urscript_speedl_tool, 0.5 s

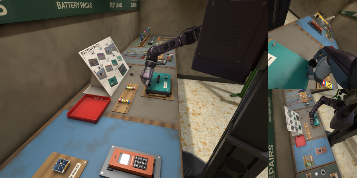R 82 412 662, 0 100 0, -41 0 -91, 10, tips 14 24 90, 14 55 91, 5 38 52, -9 36 47, -18 35 42. Base. Camera 1266, -1 54 84, 100 1 0

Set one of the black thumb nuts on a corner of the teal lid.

speedl(in_tool([0.001, -0.001, 0.007, 0.00, 0.00, 0.00]), a=5)
rq_move(255)
set_thumb([-0.002, -0.014, 0.006])
set_index([-0.002, 0.016, 0.007])
set_middle([0.000, 0.000, 0.000])
set_ring([0.000, 0.000, 0.000])
set_little([0.000, 0.000, 0.000])
set_base([0.000, 0.000, 0.000])
